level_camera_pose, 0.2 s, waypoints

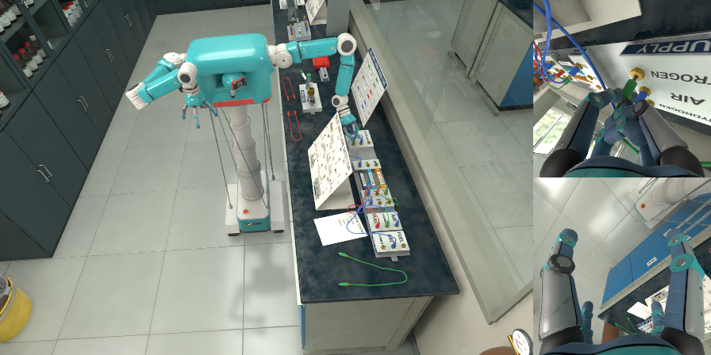R -382 936 1238, 0 100 0, 100 0 3, 126, tips 0 -73 123, 72 0 123, 0 72 123, -72 0 123. L 370 1290 1423, 32 71 -62, -35 70 62, 0, tips 0 -18 96, 8 0 123, 0 17 68, -8 0 123. Base. Camera 2226, -6 74 67, 100 8 0
R404734559500600500600500503126t500500500i500500500m500500500r500500500 L593822606532571438465570562000t500500500i500500500m500500500r500500500 B500500500

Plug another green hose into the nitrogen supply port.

L593823606t500494489i488500493m500501511r511500494
